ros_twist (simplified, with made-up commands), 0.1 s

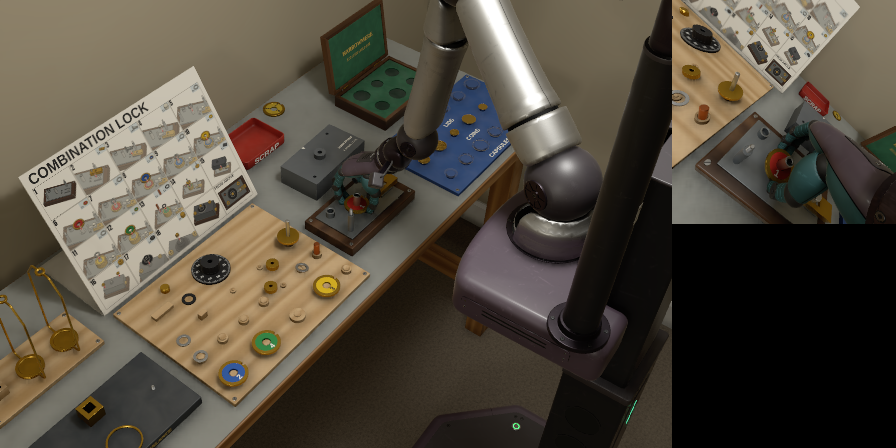R 485 -71 35, 1 0 -100, 100 8 1, 46, tips 16 15 124, 24 76 126, 7 76 125, -10 43 56, -22 42 51. Base. Camera -231 985 1272, 41 -57 -71, -81 -59 0

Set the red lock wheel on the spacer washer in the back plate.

twist: {linear: {x: 0.000, y: 0.000, z: 0.000}, angular: {x: 0.00, y: 0.00, z: 0.00}}
gripper: {position: 0.051}
thumb: {thumb_x: -0.001, thumb_y: -0.023, thumb_z: 0.001}
index: {index_x: 0.001, index_y: 0.024, index_z: 0.001}
middle: {middle_x: 0.000, middle_y: 0.024, middle_z: 0.003}
ring: {ring_x: 0.000, ring_y: 0.000, ring_z: 0.000}
little: {little_x: 0.000, little_y: 0.000, little_z: 0.000}
cmd_vel: {linear: {x: 0.000, y: 0.000}, angular: {z: 0.00}}
